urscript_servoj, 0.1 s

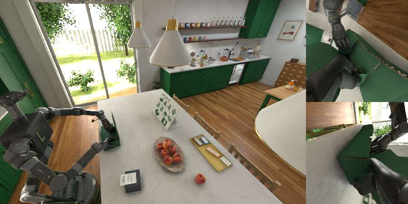R joints 44 34 -49 90 65 -44 -76, 580 -102 39, 72 4 -69, -7 100 -1, 12, tips 14 38 121, 21 65 125, 5 64 126, -12 62 122, -28 63 109. L joints 56 34 -57 84 76 -58 -58, 560 111 42, 39 2 -92, -6 100 0, 0, tips 16 -40 124, 21 -54 125, 4 -52 125, -13 -50 121, -27 -49 109. Torso joints 379. Base. Camera 657 -1024 1042, 29 80 -53, 94 -35 -1
servoj([0.7643, 0.5922, -0.8555, 1.5771, 1.1366, -0.7615, -1.3233]) # right
rq_move(224) # right
set_thumb([0.014, 0.038, 0.121]) # right
set_index([0.021, 0.065, 0.125]) # right
set_middle([0.005, 0.064, 0.126]) # right
set_ring([-0.012, 0.062, 0.122]) # right
set_little([-0.028, 0.063, 0.109]) # right
servoj([0.9760, 0.5910, -0.9974, 1.4681, 1.3321, -1.0101, -1.0096]) # left
rq_move(255) # left
set_thumb([0.016, -0.040, 0.124]) # left
set_index([0.021, -0.054, 0.125]) # left
set_middle([0.004, -0.052, 0.125]) # left
set_ring([-0.013, -0.050, 0.121]) # left
set_little([-0.027, -0.049, 0.109]) # left
set_torso([0.379])
set_base([0.000, 0.000, 0.0000])

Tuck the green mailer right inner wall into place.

servoj([0.7559, 0.5921, -0.8555, 1.5723, 1.1375, -0.7496, -1.3313]) # right
rq_move(255) # right
set_thumb([0.020, 0.065, 0.109]) # right
set_index([0.020, 0.044, 0.117]) # right
set_middle([0.005, 0.046, 0.118]) # right
set_ring([-0.012, 0.055, 0.120]) # right
set_little([-0.027, 0.059, 0.109]) # right
servoj([0.9723, 0.5899, -0.9988, 1.4586, 1.3334, -1.0096, -1.0113]) # left
set_thumb([0.022, -0.061, 0.115]) # left
set_index([0.020, -0.043, 0.120]) # left
set_middle([0.004, -0.046, 0.122]) # left
set_ring([-0.013, -0.047, 0.120]) # left
set_base([0.000, 0.000, 0.0002])
